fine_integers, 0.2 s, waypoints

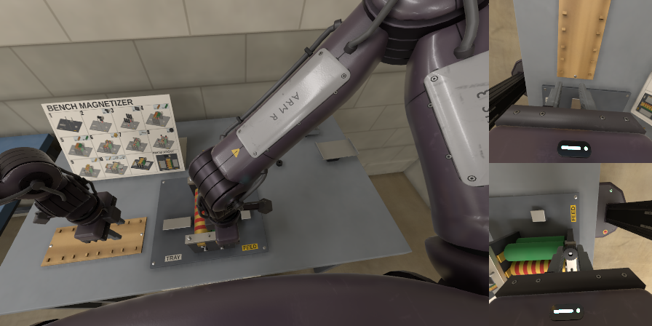R 294 15 978, -1 -1 -100, -100 -5 1, 25. L 349 328 943, 0 0 -100, 100 2 0, 33. Base. Camera 127 -6 1510, 58 -7 -81, -12 -99 0
29410,1539,97773,22720,-21570,-20,2531,34918,32807,94261,21980,22405,2,3268,0,0,0

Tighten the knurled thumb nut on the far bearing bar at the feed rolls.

29497,1541,97721,17458,-26064,64,15,34946,32808,94246,21989,22414,14,3268,17,-14,3
